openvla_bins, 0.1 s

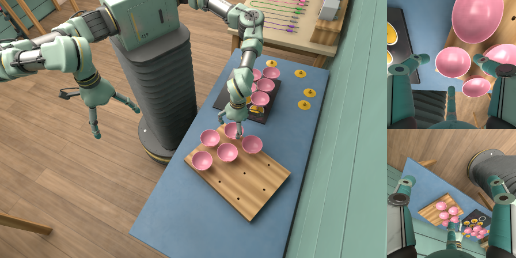R -263 -47 728, 8 53 84, 36 -80 48, 142, tips 0 -82 147, 71 41 147, -71 41 147. L 177 -15 973, 8 53 84, 13 83 -54, 94, tips 0 55 146, 47 -28 147, -47 -28 147. Base. Camera 952, -8 -54 -84

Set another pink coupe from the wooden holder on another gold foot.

128 128 128 128 128 128 255 128 128 128 128 128 128 128 128 128 128 128 128 128 128 128 169 128 128 128 128 128 128 128 128 128 128 128 128
